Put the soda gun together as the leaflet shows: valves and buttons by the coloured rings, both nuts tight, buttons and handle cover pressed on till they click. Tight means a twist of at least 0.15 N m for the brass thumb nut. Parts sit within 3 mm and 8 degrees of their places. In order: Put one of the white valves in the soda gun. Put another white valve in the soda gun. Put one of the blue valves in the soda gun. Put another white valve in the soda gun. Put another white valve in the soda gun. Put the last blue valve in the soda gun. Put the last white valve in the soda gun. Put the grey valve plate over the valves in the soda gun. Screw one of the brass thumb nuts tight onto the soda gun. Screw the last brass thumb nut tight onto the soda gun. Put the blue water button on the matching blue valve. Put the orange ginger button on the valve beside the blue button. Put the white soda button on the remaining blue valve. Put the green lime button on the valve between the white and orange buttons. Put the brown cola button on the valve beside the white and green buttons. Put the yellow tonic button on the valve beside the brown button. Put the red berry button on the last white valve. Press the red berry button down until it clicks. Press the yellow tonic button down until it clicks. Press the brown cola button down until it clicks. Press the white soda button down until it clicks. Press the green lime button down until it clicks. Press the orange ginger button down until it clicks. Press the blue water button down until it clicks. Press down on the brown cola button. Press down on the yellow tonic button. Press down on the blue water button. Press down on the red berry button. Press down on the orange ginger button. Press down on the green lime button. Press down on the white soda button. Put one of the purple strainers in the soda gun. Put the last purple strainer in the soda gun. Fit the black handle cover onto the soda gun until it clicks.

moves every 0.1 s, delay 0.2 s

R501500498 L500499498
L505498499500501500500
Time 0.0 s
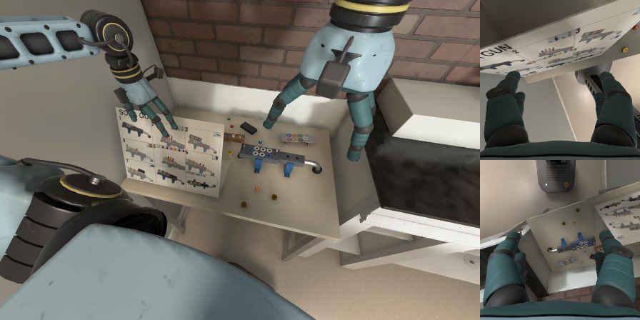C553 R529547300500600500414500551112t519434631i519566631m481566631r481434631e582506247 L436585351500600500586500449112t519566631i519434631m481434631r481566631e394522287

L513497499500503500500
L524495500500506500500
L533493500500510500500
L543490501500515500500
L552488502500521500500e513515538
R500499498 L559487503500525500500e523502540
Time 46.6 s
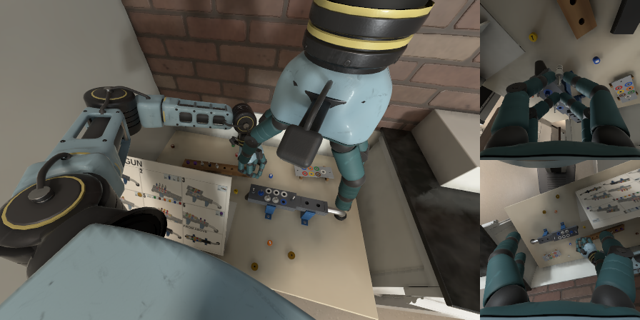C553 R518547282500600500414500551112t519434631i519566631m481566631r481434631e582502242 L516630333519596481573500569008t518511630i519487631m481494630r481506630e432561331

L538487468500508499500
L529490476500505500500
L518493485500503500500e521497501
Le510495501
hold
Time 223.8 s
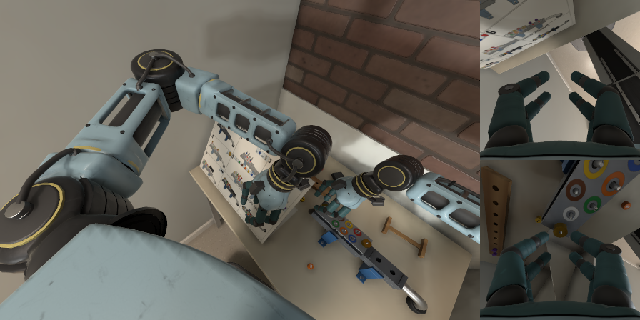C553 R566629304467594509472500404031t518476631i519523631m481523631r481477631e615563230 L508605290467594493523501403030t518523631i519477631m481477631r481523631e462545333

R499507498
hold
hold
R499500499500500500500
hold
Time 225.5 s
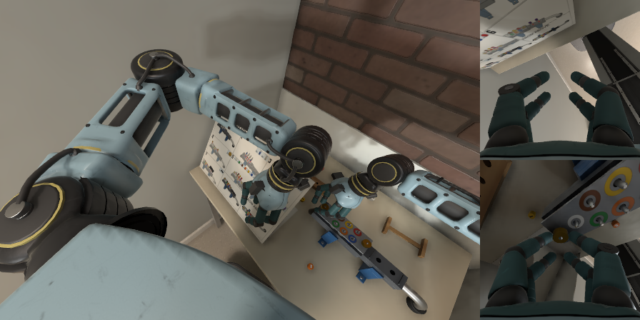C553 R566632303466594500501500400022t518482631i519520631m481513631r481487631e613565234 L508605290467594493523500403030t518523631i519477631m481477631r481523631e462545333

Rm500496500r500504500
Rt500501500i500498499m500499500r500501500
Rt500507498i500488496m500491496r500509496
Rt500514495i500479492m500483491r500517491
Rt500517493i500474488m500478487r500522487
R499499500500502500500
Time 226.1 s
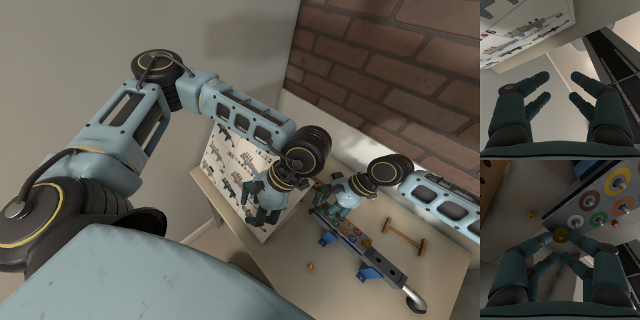C553 R566632303466594500501500400019t518483631i519518631m481508630r481492630e613565234 L508605290467594493523501403030t518523631i519477631m481477631r481523631e462545333

R499499501500511500500
R500499502500524500500
R500499504500538500500
R501499505500549500500
R502499505500557500500e507496485
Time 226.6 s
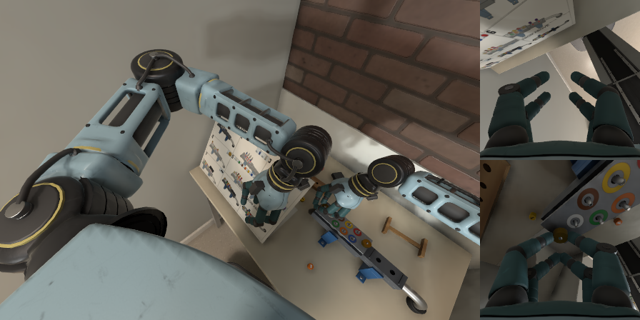C553 R566632303466594503492500400016t518485630i519517630m481505629r481495629e614565233 L508605290467594493523501403030t518523631i519477631m481477631r481523631e461545333

R503499505500562500500e506495487
R504499505500565501500
R504499504500566501500
R505499503501563501500
R505499501501559500500
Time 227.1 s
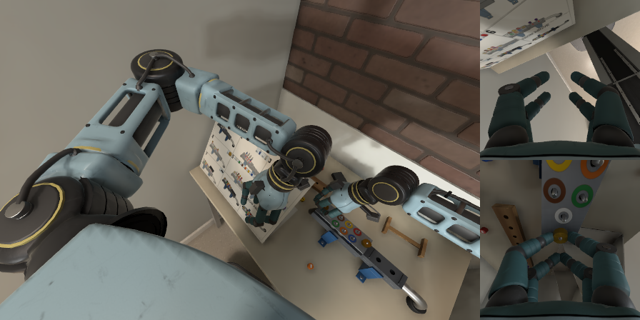C553 R567633306477594524428500431016t518485630i519517631m481505629r481495629e616564227 L508605290467594493523501403030t518523631i519477631m481477631r481523631e462545333

R505499499500551500500t501514494i500477490m500483490r500517490
R504499499500541500500t501515494i500476489m500481489r500519489
R502499499500527501500
R501499500500515500500
hold
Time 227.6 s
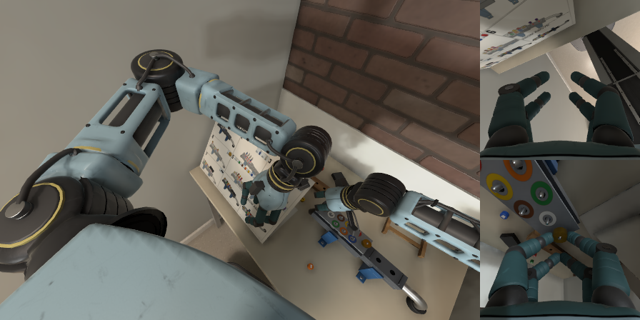C553 R570633307498594534400500493016t517485630i519516630m481505629r481495629e615566228 L508605290467594493523500403030t518523631i519477631m481477631r481523631e462545333

hold
hold
hold
R501499499500511500500
R502499499500522500500e497501508
R502499498500529500500
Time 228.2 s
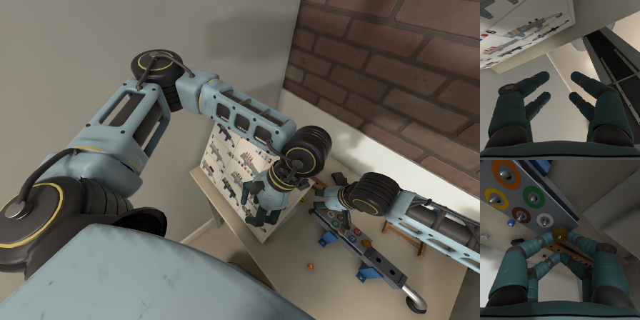C553 R570633307504594534401500511016t517484630i519516630m481505629r481495629e615567230 L508605290467594493523501403030t518523631i519477631m481477631r481523631e462545333

R502499498500530500500
R501499498500522500500
hold
hold
Rt501516493i499477490
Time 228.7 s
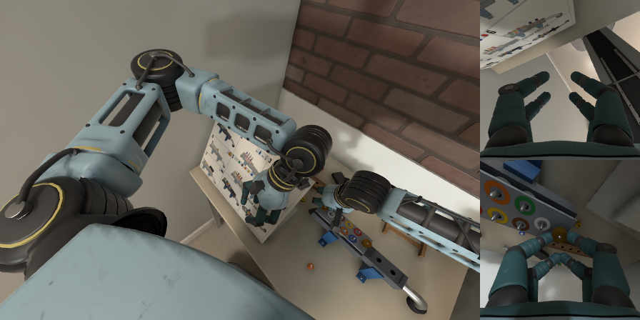C553 R572632307514594531409500541016t517484630i519516630m481505629r481495629e613567233 L508605290467594493523500403030t518523631i519477631m481477631r481523631e462545333

Ri499478490
R498500497500500500500i499477490
Ri499477489
Ri498477489
Rt501512495i499483493m500485492r500515492
R498499497t500504499i500494498m500495498r500505498
Rt500499500i500501500m500501500r500499500
Rt500497500i500503500m500503500r500497500
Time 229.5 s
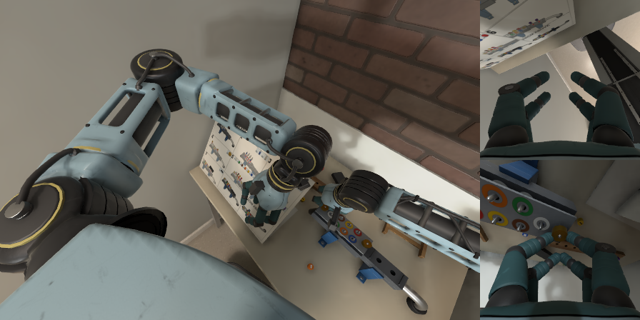C553 R572632307516594531411500545015t518484630i519516630m481506629r481494629e613568233 L508605290467594493523500403030t518523631i519477631m481477631r481523631e461545333

Rt500495500i500505500m500505500r500495500
Rt501492500i500508500m500513501r500487501
Rt501492500i500507500m500513501r500487501
Rt501498500i500502500m500511501r500489501
hold
R499498499
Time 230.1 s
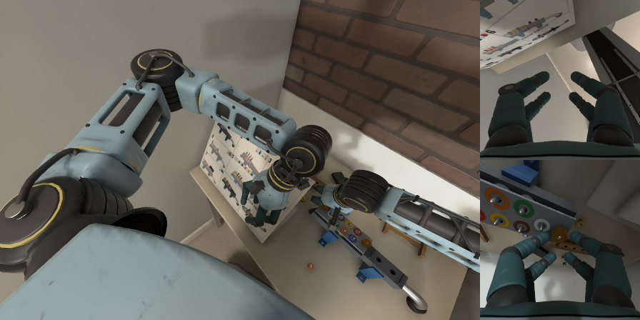C553 R572632307515594531411500545032t518476631i519524631m481516630r481484630e613568233 L508605290467594493523501403030t518523631i519477631m481477631r481523631e462545333

R499496499500498500500r500498500
R498491499500489500500m500501500
R497487500500477500500
R496488500500463500500
R495493500500453500500
